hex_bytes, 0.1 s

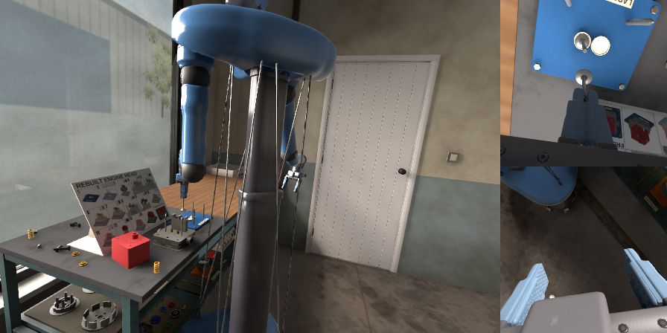R 305 405 1576, -30 91 -27, -67 0 74, 94. L -326 394 1215, -2 100 -5, -23 -5 -97, 4. Base. Camera 527, 1 17 99, 100 -8 0

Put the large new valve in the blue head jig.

8008008008008008000008A683E8068257D9841FFF800800800
